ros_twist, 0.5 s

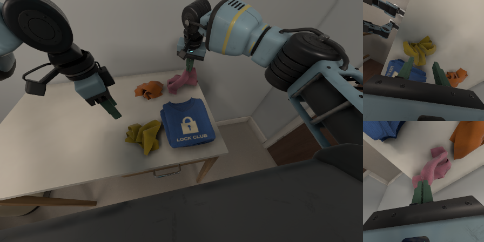R 707 -156 965, 25 0 -97, 41 91 10, 2. L 472 137 1007, -1 -9 -100, 94 35 -4, 49. Base. Head -11 54. Camera 192 -14 1281, 57 -12 -81, -20 -98 0

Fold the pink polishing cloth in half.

right_twist: {linear: {x: 0.000, y: 0.022, z: 0.152}, angular: {x: 0.40, y: -0.18, z: -1.05}}
right_gripper: {position: 0.003}
left_twist: {linear: {x: 0.000, y: 0.000, z: 0.000}, angular: {x: 0.00, y: 0.00, z: 0.00}}
left_gripper: {position: 0.049}
cmd_vel: {linear: {x: 0.000, y: 0.000}, angular: {z: 0.000}}
head: {pan: 0.00, tilt: 0.00}
